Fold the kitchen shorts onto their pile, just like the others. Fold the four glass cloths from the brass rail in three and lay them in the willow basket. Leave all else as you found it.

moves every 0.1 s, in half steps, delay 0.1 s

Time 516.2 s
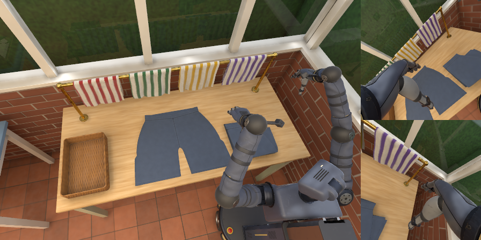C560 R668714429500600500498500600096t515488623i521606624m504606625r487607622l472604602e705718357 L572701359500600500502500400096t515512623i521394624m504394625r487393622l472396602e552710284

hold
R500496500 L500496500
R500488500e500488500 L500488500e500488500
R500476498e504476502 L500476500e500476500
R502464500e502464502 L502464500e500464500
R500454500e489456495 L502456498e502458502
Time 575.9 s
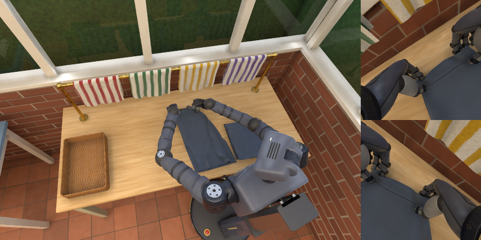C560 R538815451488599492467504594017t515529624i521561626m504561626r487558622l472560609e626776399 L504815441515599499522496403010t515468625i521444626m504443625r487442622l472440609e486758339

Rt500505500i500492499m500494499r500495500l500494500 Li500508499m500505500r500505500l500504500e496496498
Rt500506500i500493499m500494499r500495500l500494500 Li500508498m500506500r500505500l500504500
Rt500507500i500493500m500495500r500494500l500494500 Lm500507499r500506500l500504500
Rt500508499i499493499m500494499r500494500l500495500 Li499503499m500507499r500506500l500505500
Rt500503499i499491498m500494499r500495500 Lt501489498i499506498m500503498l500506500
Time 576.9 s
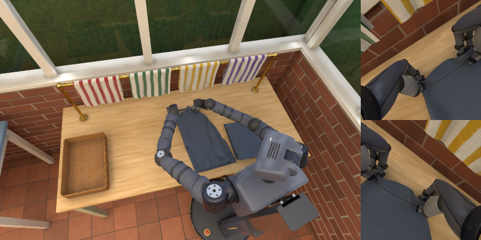C560 R538815450488599492467504594004t515533625i521551626m503552626r487547622l472549609e626776399 L504815441515599500522496403000t515464624i521451625m504449626r487453622l472451609e486757339

Rt505541480i497478489m501489493 L498510498
Li497522489
hold
Rt504538481i496477489
hold
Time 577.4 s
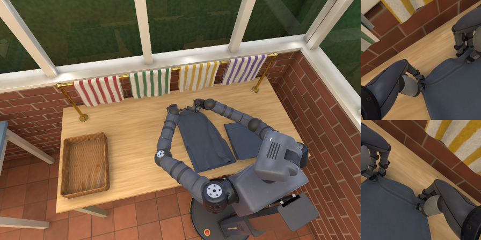C560 R538815450488599492467504594001t515535625i522551626m502551626r487547622l472549609e626776399 L504815441515599500522496403000t515464624i521451625m509448627r487453622l472451609e486757339

R502504500i496476488m503488494 L500504498
R502496500502500500500t505539480 L500496496500500500500
R504480498504500503500 L497480494504500500500
R503460494507502505500 L497460490508500499500
R503444490507502507500e517490510 L501444488512498499500
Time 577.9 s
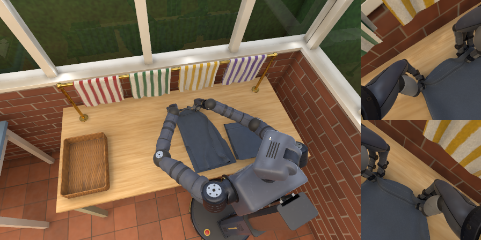C560 R538809450485599495468499595001t516535625i522551626m501551626r487547622l472549609e628777400 L504809440515599504523500403000t515464624i521451625m509448627r487453622l472451609e483756337

R503434488509502507500e518488512 L500434486514498500500
R505430487511502507500e514488512 L502430486512498501500
R504430485513502505500 L502428486512500501500
R504430483513504505500 L502428486512500503500
R504430481510504503500 L504428483512498503500
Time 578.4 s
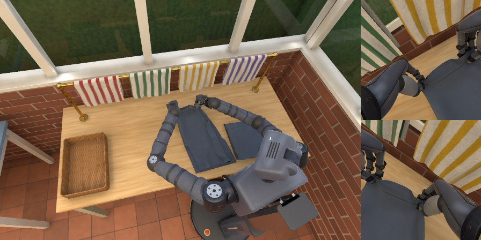C560 R539792447480598505470489595001t516535625i522551626m501551626r487547622l472549609e631774402 L504792437514598515524511403000t515463624i521451625m509448627r487453622l472451609e476751330

R504428481510504503500 L504430481512498503500
R504428479513502505500 L504430481512500503500e479474476
R506434479513502505500 L504434479510500503500
R506440481510502503500 L506440481510500503500
R504452483508502501500t504539481 L504452485508500501500
